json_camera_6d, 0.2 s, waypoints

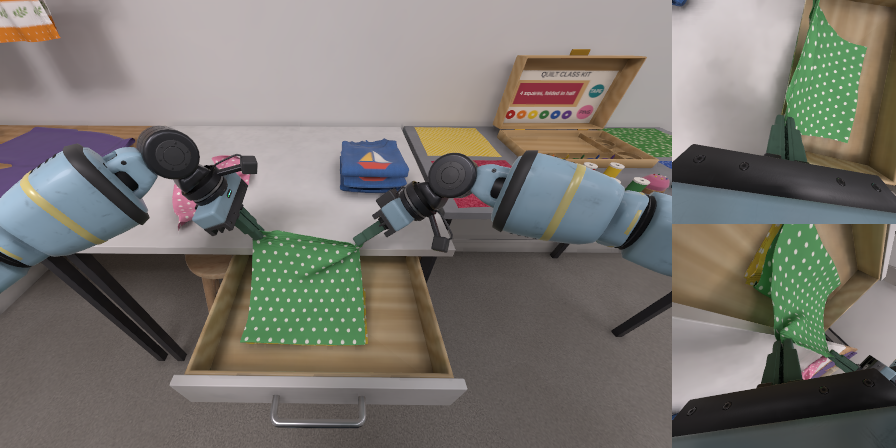R 52 30 527, -68 51 54, -50 22 -84, 2. L -162 17 523, 41 59 70, -1 77 -64, 2. Base. Head 0 42. Camera 1201, 0 -74 -67
{"right": {"position": [0.052, 0.030, 0.527], "rotation": [0.541, 0.834, -0.108, -0.501, 0.217, -0.838], "gripper": 0.002}, "left": {"position": [-0.162, 0.017, 0.523], "rotation": [0.913, -0.252, -0.320, -0.013, 0.767, -0.641], "gripper": 0.002}, "base": [0.000, 0.000, 0.000], "head": [0.000, 0.733]}

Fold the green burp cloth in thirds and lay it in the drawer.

{"right": {"position": [0.053, 0.030, 0.528], "rotation": [0.541, 0.833, -0.114, -0.507, 0.214, -0.835], "gripper": 0.001}, "left": {"position": [-0.162, 0.016, 0.524], "rotation": [0.914, -0.251, -0.318, -0.013, 0.766, -0.642], "gripper": 0.000}, "base": [0.000, 0.000, 0.000], "head": [0.000, 0.732]}
